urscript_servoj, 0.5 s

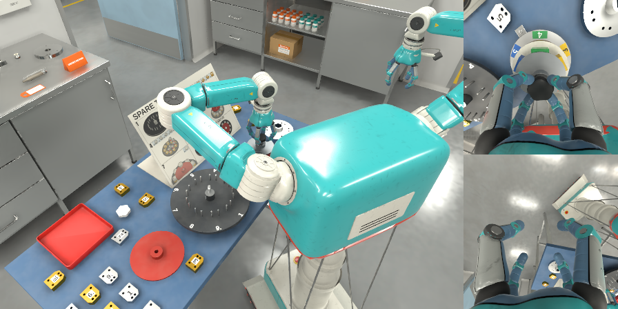R joints 26 138 -12 122 -42 81 111, 278 -410 269, 0 0 -100, 0 100 0, 71, tips 0 -42 123, 42 0 123, 0 42 123, -42 0 123. L joints 95 49 -73 123 -79 87 49, 339 110 137, 1 0 -100, 70 -71 1, 32, tips 0 23 123, 23 0 122, 0 -23 122, -23 0 122. Torso joints 409. Base. Camera -421 544 908, 66 -28 -70, -40 -91 -2
servoj([0.4610, 2.4139, -0.2015, 2.1367, -0.7302, 1.4173, 1.9351]) # right
rq_move(112) # right
set_thumb([0.000, -0.042, 0.123]) # right
set_index([0.042, 0.000, 0.123]) # right
set_middle([0.000, 0.042, 0.123]) # right
set_ring([-0.042, 0.000, 0.123]) # right
servoj([1.6607, 0.8506, -1.2694, 2.1500, -1.3736, 1.5175, 0.8538]) # left
rq_move(190) # left
set_thumb([0.000, 0.023, 0.123]) # left
set_index([0.023, 0.000, 0.122]) # left
set_middle([0.000, -0.023, 0.122]) # left
set_ring([-0.023, 0.000, 0.122]) # left
set_torso([0.409])
set_base([0.000, 0.000, 0.0000])

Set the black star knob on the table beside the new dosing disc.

servoj([0.4600, 2.4145, -0.1992, 2.1348, -0.7291, 1.4188, 1.9349]) # right
set_index([0.042, 0.000, 0.124]) # right
set_middle([0.000, 0.042, 0.124]) # right
set_ring([-0.042, 0.000, 0.124]) # right
servoj([1.7409, 0.8721, -1.3493, 2.1468, -1.3313, 1.4484, 1.9478]) # left
rq_move(220) # left
set_thumb([0.000, -0.006, 0.104]) # left
set_index([-0.015, 0.000, 0.095]) # left
set_middle([0.000, 0.014, 0.096]) # left
set_ring([0.014, 0.000, 0.096]) # left
